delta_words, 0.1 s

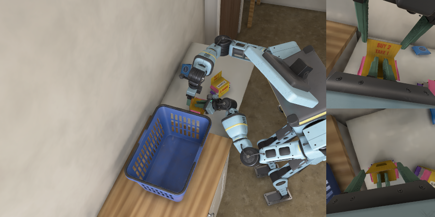R -1 1426 1088, -16 99 6, 39 1 92, 89. L 33 1470 1070, -79 45 42, 47 -1 88, 14. Base. Camera 1566, -9 81 58, 99 12 0

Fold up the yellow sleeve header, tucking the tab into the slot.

R right 1 down 3 tipaway 0 close 3 L right 1 near 1 tipaway 0 B500500500
